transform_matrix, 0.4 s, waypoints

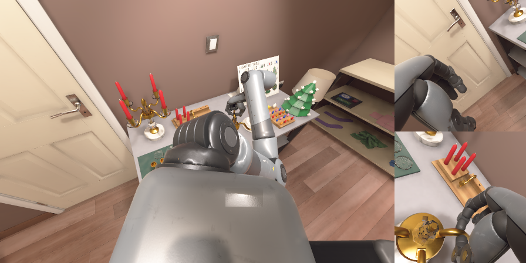R -84 -609 208, -14 14 -98, 82 -54 -19, 0, tips 17 35 107, 25 54 108, 6 45 64, -14 43 56. L 509 102 410, 2 -1 -100, -48 88 -1, 39, tips 17 -19 124, 26 -75 125, 6 -75 125, -13 -40 67. Base. Head -84 50. Camera 58 -77 689, 7 -64 -77, -99 -10 0
right matrix: 0.555 0.820 -0.140 -0.084 0.831 -0.539 0.138 -0.609 0.037 -0.193 -0.980 0.208; gripper: 0.000; thumb: 0.017 0.035 0.107; index: 0.025 0.054 0.108; middle: 0.006 0.045 0.064; ring: -0.014 0.043 0.056
left matrix: -0.876 -0.482 0.017 0.509 -0.482 0.876 -0.008 0.102 -0.011 -0.015 -1.000 0.410; gripper: 0.039; thumb: 0.017 -0.019 0.124; index: 0.026 -0.075 0.125; middle: 0.006 -0.075 0.125; ring: -0.013 -0.040 0.067
base: 0.000 0.000 0.000
head: -1.466 0.873

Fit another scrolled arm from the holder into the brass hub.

right matrix: 0.556 0.819 -0.141 -0.083 0.830 -0.541 0.136 -0.609 0.035 -0.192 -0.981 0.206; thumb: 0.025 0.056 0.096; index: 0.024 0.035 0.095; ring: -0.013 0.043 0.056
left ring: -0.013 -0.041 0.067
